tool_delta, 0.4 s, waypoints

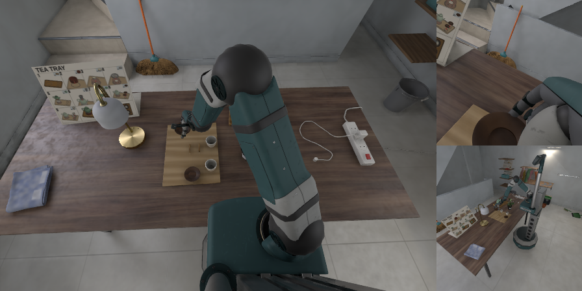R -165 707 502, -39 92 -4, -11 0 99, 47, tips 15 4 124, 15 88 126, 6 44 67. Base. Head 0 60. Camera 848, 0 87 50, 100 0 0

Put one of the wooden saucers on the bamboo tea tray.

R401580423489500526485t500505501i500495500m500500500 B500500500
